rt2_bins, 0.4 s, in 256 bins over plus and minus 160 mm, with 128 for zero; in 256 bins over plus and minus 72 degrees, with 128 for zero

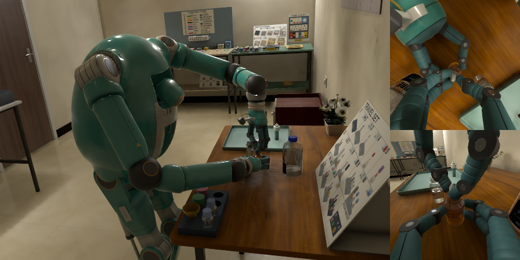R 444 74 29, 16 95 -28, 99 -17 0, 28, tips 0 -23 145, 12 22 146, -12 22 146. L 442 82 78, 1 -6 -100, -73 68 -5, 4, tips 0 9 144, 12 -13 147, -12 -11 146. Base. Camera 627 -1092 587, -32 88 -34, 95 31 -8

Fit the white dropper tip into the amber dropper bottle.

0 128 128 128 128 128 128 228 128 128 128 128 128 128 128 128 128 128 128 126 128 128 127 236 128 139 130 128 120 129 128 119 130 128 128 128
